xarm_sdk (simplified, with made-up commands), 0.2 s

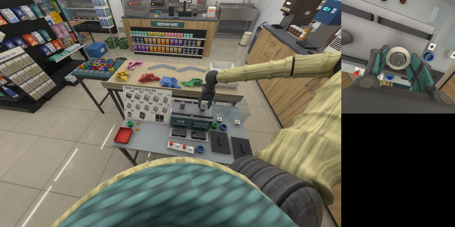R 590 -473 233, 0 0 -100, -49 -87 0, 56. Base. Head -21 50. Camera 122 -28 851, 60 -23 -77, -35 -94 0
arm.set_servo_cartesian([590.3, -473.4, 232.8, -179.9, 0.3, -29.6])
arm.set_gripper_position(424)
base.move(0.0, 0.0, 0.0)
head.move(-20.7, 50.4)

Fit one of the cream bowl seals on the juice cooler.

arm.set_servo_cartesian([590.0, -473.8, 213.4, -179.9, 0.4, -29.6])
arm.set_gripper_position(298)
head.move(-20.6, 50.4)
